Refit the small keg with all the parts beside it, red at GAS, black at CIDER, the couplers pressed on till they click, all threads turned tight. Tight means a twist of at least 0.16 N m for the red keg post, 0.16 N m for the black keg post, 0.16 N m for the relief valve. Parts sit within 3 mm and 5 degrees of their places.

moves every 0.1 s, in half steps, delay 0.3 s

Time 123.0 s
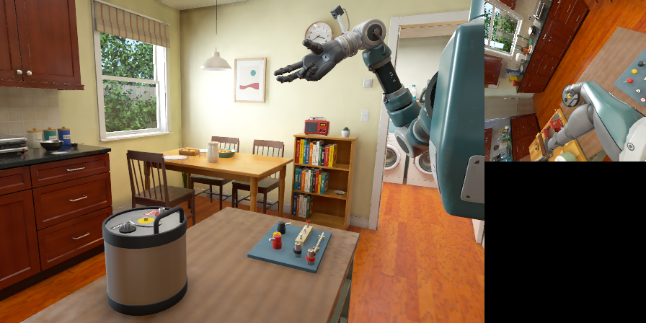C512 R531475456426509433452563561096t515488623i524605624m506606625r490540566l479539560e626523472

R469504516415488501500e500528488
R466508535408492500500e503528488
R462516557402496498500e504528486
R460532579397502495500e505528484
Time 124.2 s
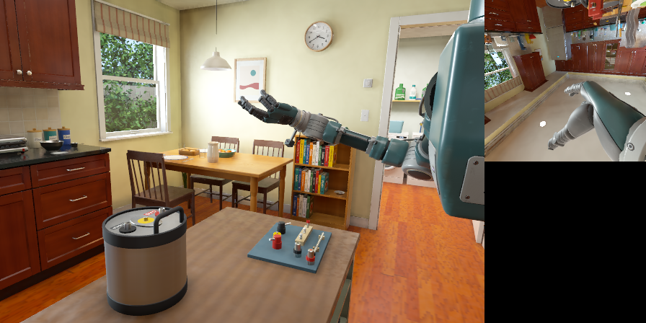C512 R508504499428440536444519420096t515488623i524605624m506606625r490540566l479539560e629539463

R563744539390542469500e509520482
R555684522393544478500e500512493
R533620504400542487500e489506503
R515582483405536490500e484502507
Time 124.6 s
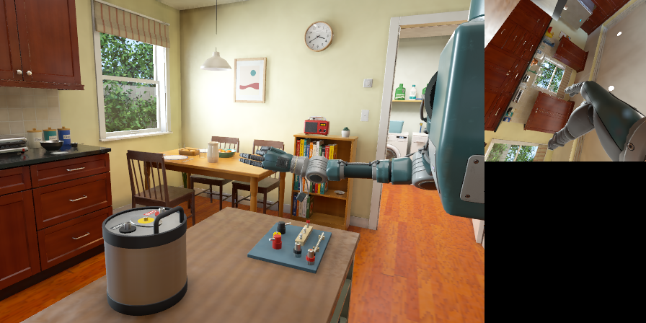C512 R514561522439511579422472444096t515488623i524605624m506606625r490540566l479539560e632544458

R507560466408532492500e481500507
R502548447411526492500
R498536431415522492500
R498524421421518491500
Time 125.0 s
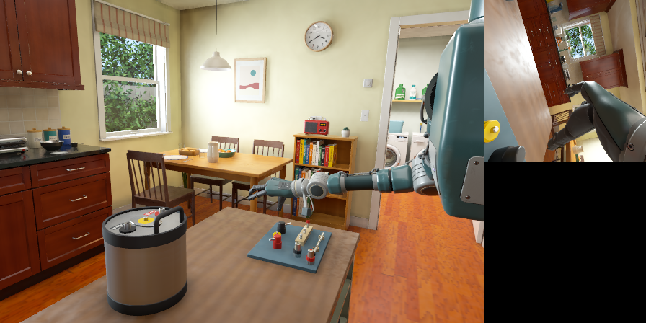C512 R523595523467574559408460499096t515488623i524605624m506606625r490540566l479539560e631547457

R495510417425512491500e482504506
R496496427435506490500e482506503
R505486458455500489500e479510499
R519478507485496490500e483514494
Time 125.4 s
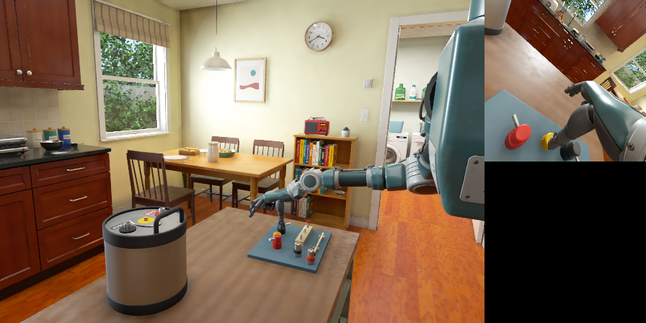C512 R524605507479598506410478537096t515488623i524605624m506606625r490540566l479539560e627547459

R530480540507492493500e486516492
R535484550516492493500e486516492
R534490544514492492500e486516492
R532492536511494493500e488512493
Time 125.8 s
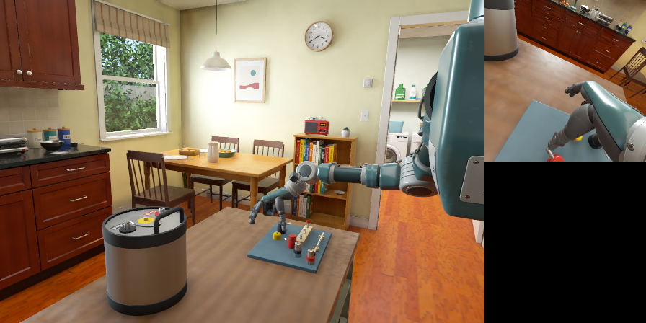C512 R525603498486596474410498543096t515488623i524605624m506606625r490540566l479539560e624549458

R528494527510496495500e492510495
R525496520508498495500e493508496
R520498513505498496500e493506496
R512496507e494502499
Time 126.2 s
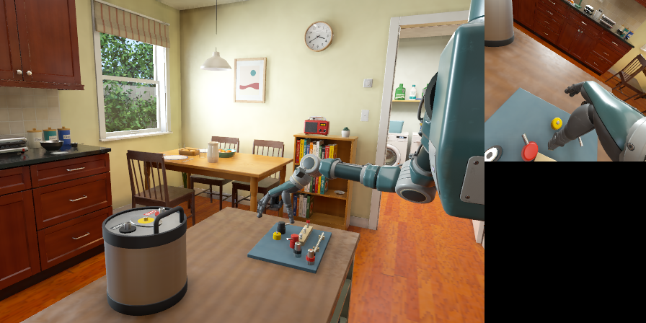C512 R532601509492598483407499537096t515488623i524605624m506606625r490540566l479539560e622552456

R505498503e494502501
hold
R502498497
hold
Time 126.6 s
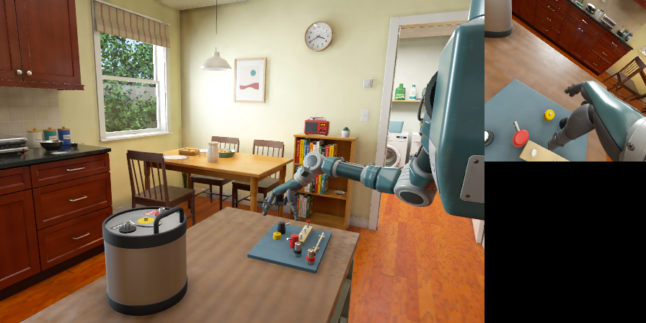C512 R537600513495599487407500536096t515488623i524605624m506606625r490540566l479539560e621553455

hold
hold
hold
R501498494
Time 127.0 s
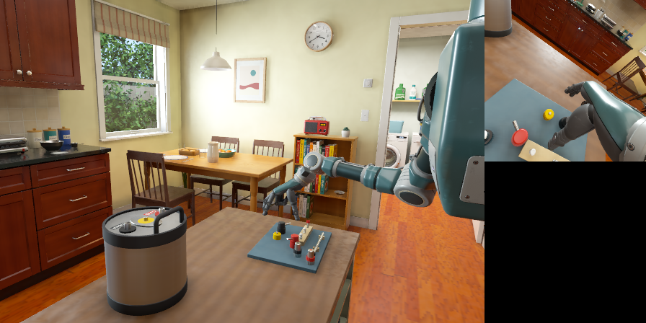C512 R537600513495599487407500536096t515488623i524605624m506606625r490540566l479539560e621553455

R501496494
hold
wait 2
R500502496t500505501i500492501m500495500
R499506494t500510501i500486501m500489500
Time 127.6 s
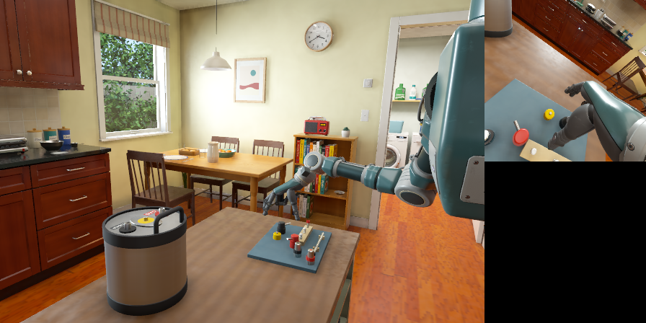C512 R537600513495599487407500536096t515488623i524605624m506606625r490540566l479539560e622553455

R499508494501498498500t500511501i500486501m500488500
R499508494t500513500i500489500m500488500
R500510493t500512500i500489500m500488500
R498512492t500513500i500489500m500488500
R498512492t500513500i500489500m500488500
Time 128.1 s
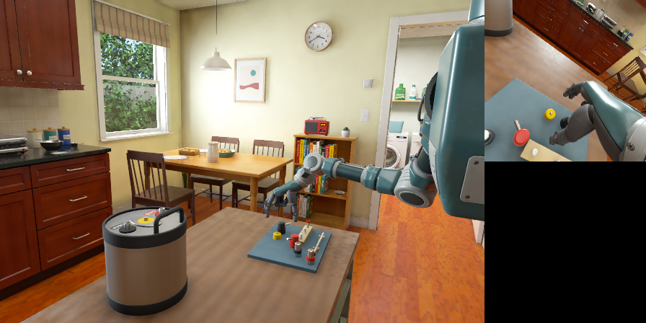C512 R537601512495599487406500535083t515497624i524592626m506597625r490540566l479539560e621554455

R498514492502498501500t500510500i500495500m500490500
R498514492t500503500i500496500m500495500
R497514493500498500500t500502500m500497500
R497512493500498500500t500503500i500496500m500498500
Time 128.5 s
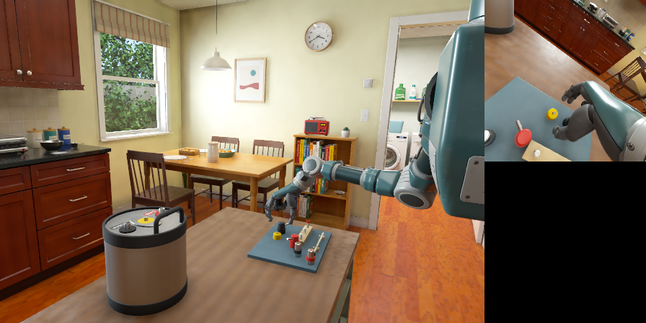C512 R536604511495599487406500535054t515512624i524579626m506582625r490540566l479539560e621555454

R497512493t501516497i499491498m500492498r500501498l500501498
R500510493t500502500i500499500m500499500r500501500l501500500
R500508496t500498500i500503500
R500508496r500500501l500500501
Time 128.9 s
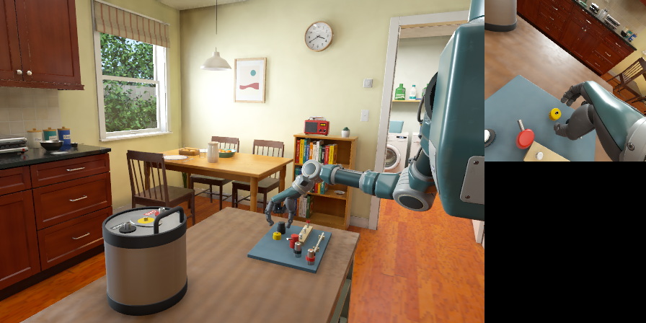C512 R535607510495599487406500533044t515517624i524575626m506576625r490540566l479539560e620556453

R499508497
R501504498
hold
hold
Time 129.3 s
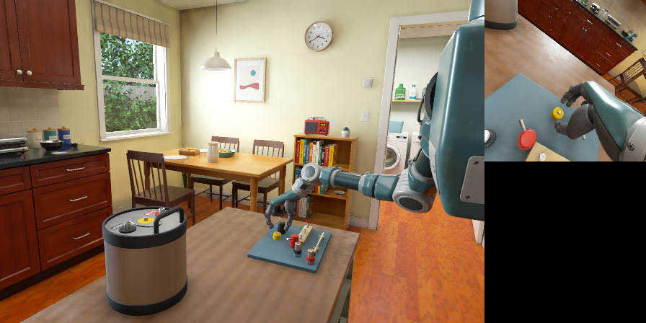C512 R535610510495599487406500533040t515520624i523575625m506575625r490541566l479539560e619557453

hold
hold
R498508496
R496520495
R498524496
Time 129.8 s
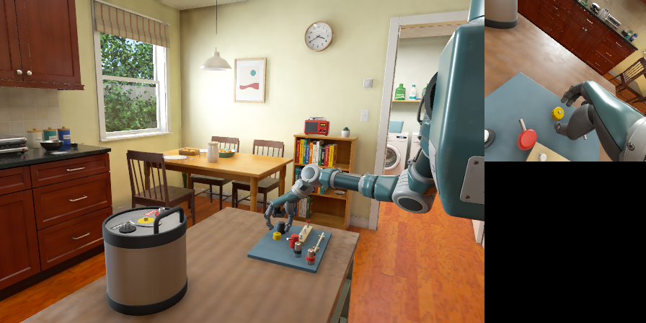C512 R535611510495599487406500533041t515519624i523575625m506575625r490540566l478539560e619557452

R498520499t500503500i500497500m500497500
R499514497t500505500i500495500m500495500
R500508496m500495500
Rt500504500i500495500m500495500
